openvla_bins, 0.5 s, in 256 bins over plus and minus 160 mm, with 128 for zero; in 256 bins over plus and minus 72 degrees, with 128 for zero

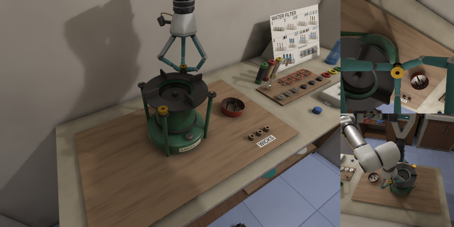R 47 -138 607, 4 73 69, 90 -33 29, 20, tips 0 -16 166, 15 7 166, -14 9 166. Camera 1322, -5 -72 -69

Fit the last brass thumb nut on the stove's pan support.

128 128 128 133 204 200 8 128 128 128 128 128 128 128 128 128
